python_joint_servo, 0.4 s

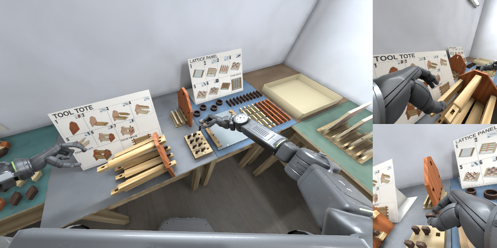R joints 47 32 -66 62 130 -37 -16, 582 -72 100, -25 81 -53, 96 29 -1, 0, tips 13 30 104, 15 45 106, 6 37 54, -8 34 49, -17 33 45. L joints 85 116 -116 116 -15 32 131, 333 383 225, 14 -74 -66, -99 -5 -15, 39, tips 13 -13 104, 20 -65 106, 5 -65 105, -8 -34 55, -18 -33 50. Torso joints 855. Base. Camera 129 3 670, 63 1 -78, 2 -100 0
right.servo_j([0.825, 0.562, -1.157, 1.081, 2.260, -0.639, -0.271])
right.gripper.move(0.000)
right.move_thumb(0.013, 0.030, 0.104)
right.move_index(0.015, 0.045, 0.106)
right.move_middle(0.006, 0.037, 0.054)
right.move_ring(-0.008, 0.034, 0.049)
right.move_little(-0.017, 0.033, 0.045)
left.servo_j([1.478, 2.026, -2.026, 2.020, -0.269, 0.567, 2.286])
left.gripper.move(0.039)
left.move_thumb(0.013, -0.013, 0.104)
left.move_index(0.020, -0.065, 0.106)
left.move_middle(0.005, -0.065, 0.105)
left.move_ring(-0.008, -0.034, 0.055)
left.move_little(-0.018, -0.033, 0.050)
torso.move(0.855)
base.move(0.000, 0.000, 0.000)

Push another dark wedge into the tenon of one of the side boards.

right.servo_j([0.875, 0.797, -1.098, 1.567, 1.968, -0.519, 0.122])
right.move_thumb(0.014, 0.040, 0.101)
right.move_index(0.016, 0.034, 0.102)
right.move_middle(0.006, 0.037, 0.053)
right.move_ring(-0.008, 0.034, 0.048)
left.servo_j([1.479, 2.026, -2.028, 2.019, -0.269, 0.567, 2.285])
